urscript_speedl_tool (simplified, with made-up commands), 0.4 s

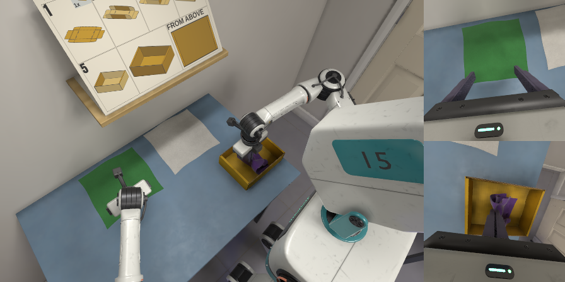R 169 893 501, 11 99 10, 74 -15 65, 3. L -282 892 334, -31 88 36, 76 0 65, 115. Base. Camera 969, 2 84 54, 100 -2 0

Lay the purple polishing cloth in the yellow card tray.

right: speedl(in_tool([0.001, -0.046, 0.039, -0.14, 0.00, 0.00]), a=5)
right: rq_move(255)
left: speedl(in_tool([0.000, 0.000, 0.000, 0.00, 0.00, 0.00]), a=5)
left: rq_move(26)
set_base([0.000, 0.000, 0.000])
